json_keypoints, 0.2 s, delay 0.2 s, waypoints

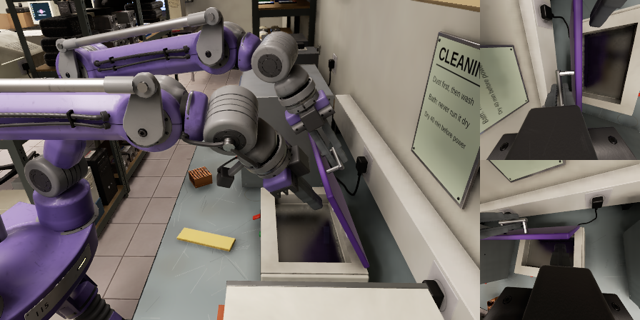R 638 20 244, 48 40 -78, 16 -91 -37, 0. L 677 140 267, 52 10 -85, -84 -15 -53, 10. Camera 632 -465 595, -22 85 -49, 97 23 -4
{"right": {"points": [580.2, -28.1, 337.4, 636.6, 29.3, 247.9, 639.8, 11.0, 240.4]}, "left": {"points": [614.5, 128.8, 369.2, 664.4, 138.2, 259.4, 689.3, 142.6, 275.1]}}

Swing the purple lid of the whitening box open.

{"right": {"points": [590.9, -23.1, 338.7, 662.4, 33.2, 259.9, 665.6, 15.0, 252.3]}, "left": {"points": [639.0, 133.3, 374.8, 682.3, 140.6, 261.5, 715.2, 146.4, 281.0]}}
